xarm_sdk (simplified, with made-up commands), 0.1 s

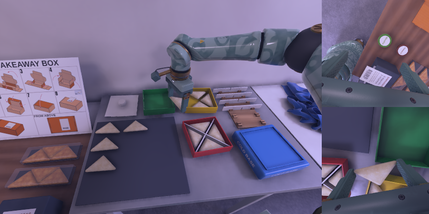R 559 -236 73, 0 0 -100, 99 11 0, 87. L 285 429 155, -1 -1 -100, 100 0 -1, 110. Base. Head -21 46. Camera 187 -28 471, 66 -25 -71, -35 -94 0
right.set_servo_cartesian([558.9, -235.9, 73.2, -179.7, 0.1, 96.3])
right.set_gripper_position(673)
left.set_servo_cartesian([285.3, 429.3, 155.1, -179.5, 0.3, 89.8])
left.set_gripper_position(850)
base.move(0.0, 0.0, 0.0)
head.move(-20.5, 45.6)

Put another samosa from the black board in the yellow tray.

right.set_servo_cartesian([583.2, -284.8, 73.7, -179.8, 0.6, 80.0])
right.set_gripper_position(645)
left.set_servo_cartesian([285.3, 429.2, 155.1, -179.5, 0.3, 89.8])
head.move(-20.4, 45.6)
